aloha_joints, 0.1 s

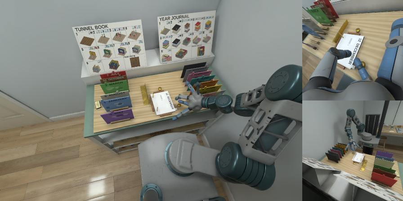R joints 115 -82 31 139 -51 -4 86, 378 -90 95, 57 55 -61, -16 -65 -75, 16, tips 0 -17 157, 124 0 138, 0 18 157, -124 0 138. Torso joints 585. Base. Head -10 58. Camera 8 152 742, 52 -9 -85, -17 -99 0
[2.009, -1.436, 0.543, 2.423, -0.891, -0.071, 1.492, 0.10, 0.000, -0.017, 0.157, 0.124, 0.000, 0.138, 0.000, 0.018, 0.157, -0.124, 0.000, 0.138, 0.585, 0.000, 0.000, 0.000, -0.173, 1.013]

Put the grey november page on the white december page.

[1.892, -1.450, 0.400, 2.292, -0.763, 0.125, 1.591, 0.10, 0.000, -0.018, 0.157, 0.123, 0.000, 0.139, 0.000, 0.018, 0.158, -0.124, 0.000, 0.139, 0.583, 0.000, 0.000, 0.000, -0.173, 1.013]
